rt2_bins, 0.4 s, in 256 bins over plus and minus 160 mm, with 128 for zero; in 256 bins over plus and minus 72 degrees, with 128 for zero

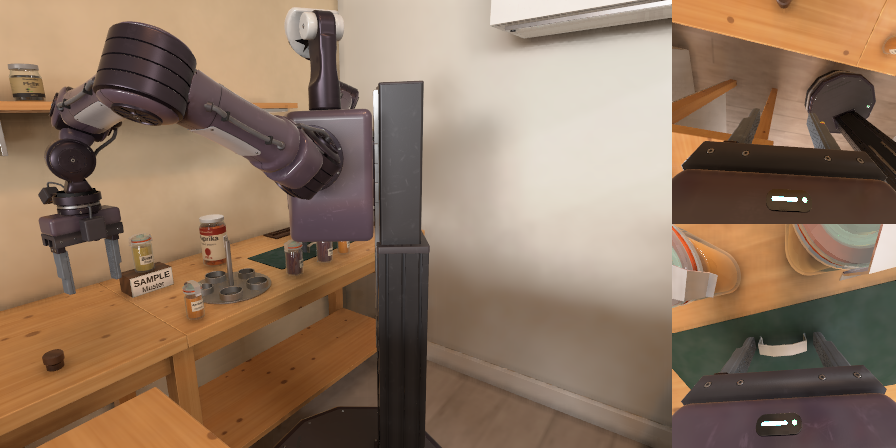R 160 -560 21, 0 0 -100, 72 70 0, 83. L 447 288 235, 0 1 -100, -51 -86 0, 68. Base. Camera -26 937 494, 7 -97 -25, -100 -6 -3

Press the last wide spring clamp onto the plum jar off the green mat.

0 128 128 128 128 128 128 124 128 128 128 128 128 128 98 128 128 128
